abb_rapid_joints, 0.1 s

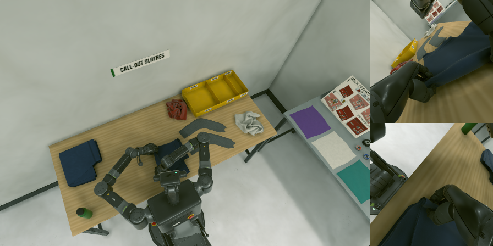R joints 89 32 -86 133 79 -75 12, 291 -34 18, 0 -29 -96, 1 96 -29, 9, tips 16 41 121, 21 63 124, 4 66 124, -13 66 122, -28 66 109. L joints 81 30 -80 93 107 -47 -41, 482 -42 17, 0 -28 -96, 1 96 -28, 10, tips 16 -41 120, 21 -64 124, 4 -67 123, -12 -66 122, -28 -68 109. Torso joints 187. Base. Camera -162 100 1736, 40 -25 -88, -46 -89 4
T_ROB_R: MoveAbsJ [89.3,31.7,-85.8,132.9,79.1,-75.1,11.6], vmax, fine, tool0;
T_ROB_R: g_MoveTo 9.0;
T_ROB_R: Set_thumb [15.8,40.5,121.1];
T_ROB_R: Set_index [20.8,63.1,124.2];
T_ROB_R: Set_middle [4.0,66.0,123.6];
T_ROB_R: Set_ring [-12.8,65.5,121.7];
T_ROB_R: Set_little [-28.1,66.1,109.5];
T_ROB_L: MoveAbsJ [80.9,29.9,-79.7,93.0,106.6,-46.7,-41.4], vmax, fine, tool0;
T_ROB_L: g_MoveTo 9.6;
T_ROB_L: Set_thumb [16.2,-40.8,120.4];
T_ROB_L: Set_index [21.4,-63.9,124.2];
T_ROB_L: Set_middle [4.5,-66.8,123.5];
T_ROB_L: Set_ring [-12.5,-65.9,121.5];
T_ROB_L: Set_little [-27.6,-67.8,109.3];
Set_torso [187.2];
Set_base [0.0,0.0,0.0];

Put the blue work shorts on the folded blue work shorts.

T_ROB_R: MoveAbsJ [90.2,30.4,-86.4,132.0,80.4,-77.1,11.5], vmax, fine, tool0;
T_ROB_R: g_MoveTo 0.0;
T_ROB_R: Set_thumb [16.8,52.5,116.0];
T_ROB_R: Set_index [20.5,53.3,121.2];
T_ROB_R: Set_middle [4.0,62.6,122.6];
T_ROB_R: Set_ring [-12.8,61.5,121.7];
T_ROB_R: Set_little [-28.0,64.5,109.4];
T_ROB_L: MoveAbsJ [79.2,30.0,-78.5,92.6,107.9,-46.0,-43.5], vmax, fine, tool0;
T_ROB_L: g_MoveTo 0.0;
T_ROB_L: Set_thumb [18.2,-60.8,111.3];
T_ROB_L: Set_index [20.2,-48.6,119.1];
T_ROB_L: Set_middle [4.5,-60.5,122.5];
T_ROB_L: Set_ring [-12.5,-62.9,121.5];
T_ROB_L: Set_little [-27.6,-65.5,109.3];
